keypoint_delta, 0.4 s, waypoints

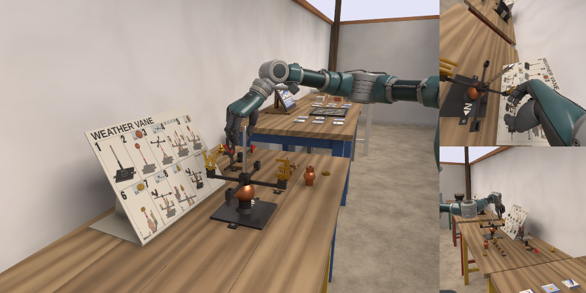R 56 234 883, -16 98 9, -77 -7 -63, 26, tips 15 27 124, 24 67 125, 6 68 125, -10 40 66, -21 39 60. Base. Camera 429, -1 28 96, 100 2 0

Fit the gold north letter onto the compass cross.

R547509574539502440531505473t500500500i500500500m500500500r500500500l500500500 B500500500
